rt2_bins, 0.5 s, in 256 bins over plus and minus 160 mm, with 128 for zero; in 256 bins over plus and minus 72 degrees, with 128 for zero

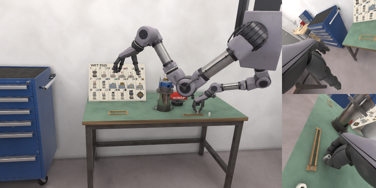R 325 -381 24, 0 0 -100, 97 25 0, 9, tips 15 36 124, 22 60 125, 5 59 126, -11 40 61, -27 38 55. L 590 285 412, 0 0 -100, -100 0 0, 96, tips 15 12 123, 26 -105 124, 5 -106 125, -16 -106 122, -40 -102 103. Base. Camera 32 1279 653, 41 -86 -30, -90 -44 4

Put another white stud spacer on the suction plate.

0 128 128 141 128 128 128 255 128 128 128 128 127 128 128 127 128 128 129 125 128 129 125 128 128 128 128 128 128 0 128 128 128 128 128 128 128 128 128 128 128 128 128 128 128 128 128 128
